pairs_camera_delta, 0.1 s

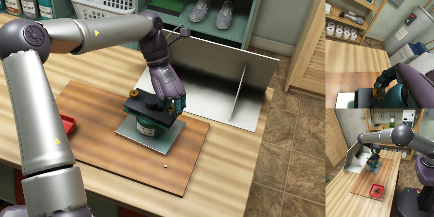R 24 -2 1111, -5 67 74, 53 65 -55, 18, tips 16 29 124, 24 62 126, 6 61 125, -10 43 56, -22 41 51. Base. Camera 1836, 6 -68 -73

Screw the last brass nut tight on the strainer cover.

position x=-1 y=+0 z=+1 rotation rx=-2.5 ry=+24.9 rz=+28.0 grip=-15 thumb thumb_x=+4 thumb_y=+15 thumb_z=-4 index index_x=-2 index_y=-12 index_z=-4 middle middle_x=+0 middle_y=-6 middle_z=-2 ring ring_x=+0 ring_y=-1 ring_z=+0 little little_x=+1 little_y=-1 little_z=+1 | base forward=+0 left=+0 turn_left=+0.0
